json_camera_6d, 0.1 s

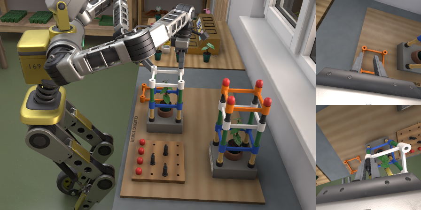R 95 -167 1292, -1 83 56, -17 55 -81, 14. L -29 -179 1530, 65 64 40, -4 56 -83, 30. Base. Camera 854, 3 -83 -56
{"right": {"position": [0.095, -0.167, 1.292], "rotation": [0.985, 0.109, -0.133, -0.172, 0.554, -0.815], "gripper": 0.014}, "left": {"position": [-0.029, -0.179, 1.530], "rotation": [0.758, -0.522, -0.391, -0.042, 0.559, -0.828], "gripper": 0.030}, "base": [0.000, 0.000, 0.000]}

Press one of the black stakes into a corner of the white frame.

{"right": {"position": [0.095, -0.164, 1.292], "rotation": [0.985, 0.115, -0.129, -0.172, 0.550, -0.818], "gripper": 0.000}, "left": {"position": [-0.028, -0.179, 1.530], "rotation": [0.760, -0.519, -0.390, -0.043, 0.559, -0.828], "gripper": 0.030}, "base": [0.000, 0.000, 0.000]}
